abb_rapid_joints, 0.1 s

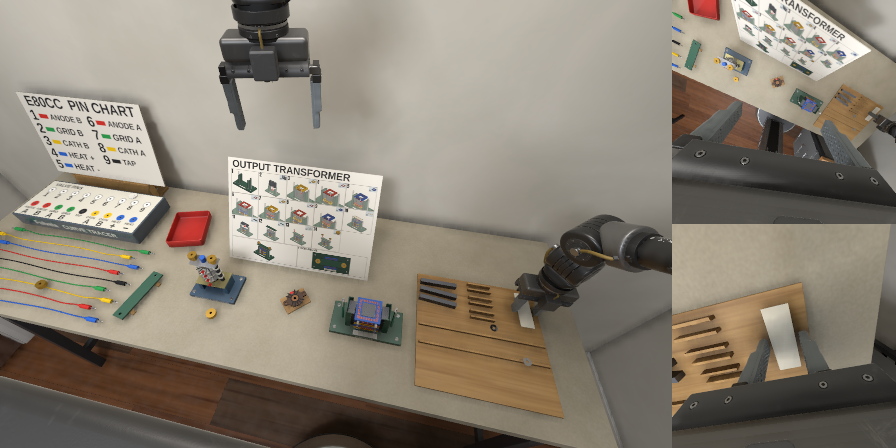R joints 80 34 -125 66 -50 7 -53, 565 -396 25, 0 0 -100, 0 -100 0, 42. L joints 137 17 -125 90 -73 45 170, 539 195 499, 0 0 -100, 24 -97 0, 110. Torso joints 844. Base. Camera 127 16 738, 65 13 -74, 20 -98 0
T_ROB_R: MoveAbsJ [80.0,34.4,-124.6,66.0,-50.0,7.4,-53.0], vmax, fine, tool0;
T_ROB_R: g_MoveTo 41.7;
T_ROB_L: MoveAbsJ [137.4,16.9,-124.9,90.0,-72.6,44.8,169.7], vmax, fine, tool0;
T_ROB_L: g_MoveTo 110.0;
Set_torso [844.4];
Set_base [0.0,0.0,0.0];

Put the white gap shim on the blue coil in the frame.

T_ROB_R: MoveAbsJ [79.9,34.4,-124.5,66.0,-49.7,7.1,-53.0], vmax, fine, tool0;
Set_base [-0.1,0.0,0.0];
